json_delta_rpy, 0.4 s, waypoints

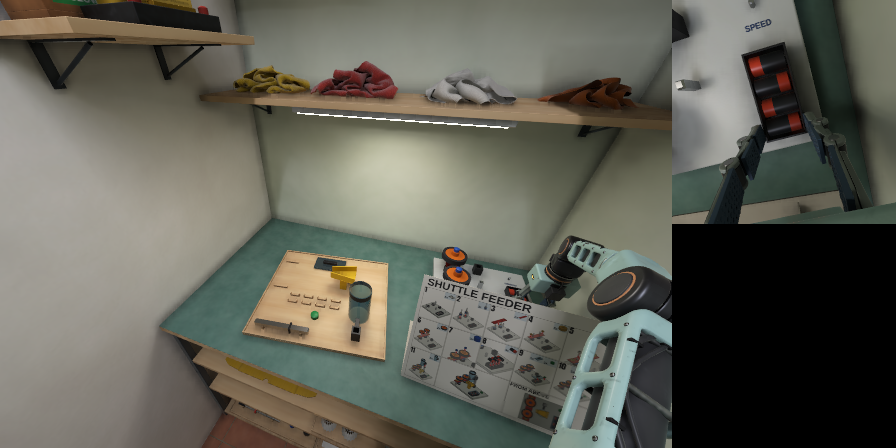R 702 -253 75, 17 0 -99, 1 -100 0, 56. Base. Camera 4 165 756, 78 28 -56, 33 -94 0

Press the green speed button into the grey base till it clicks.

{"arm": {"position": {"x": -0.5, "y": 1.0, "z": 17.9}}, "base": {"forward": -0.1, "left": 0.0, "turn_left": 0.0}}
